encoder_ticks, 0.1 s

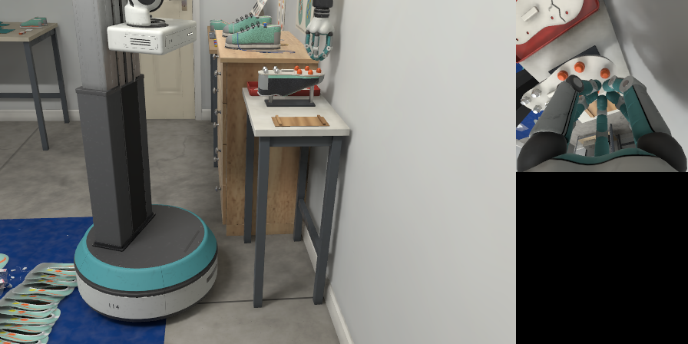R joints -27 46 77 0 57 87, 643 301 1016, 0 0 -100, 49 -87 0, 14, tips 0 -15 146, 14 -4 145, 9 12 145, -8 12 146, -14 -5 146. Torso joints 772. Camera 830 -1531 1379, -20 88 -43, 97 23 3
1744,2570,2919,2052,2696,3040,14,0,-15,146,14,-4,145,9,12,145,-8,12,146,-14,-5,146,772

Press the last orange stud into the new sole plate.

1757,2475,3017,2052,2694,3028,35,0,-27,147,26,-9,146,16,22,146,-16,21,147,-25,-8,147,772
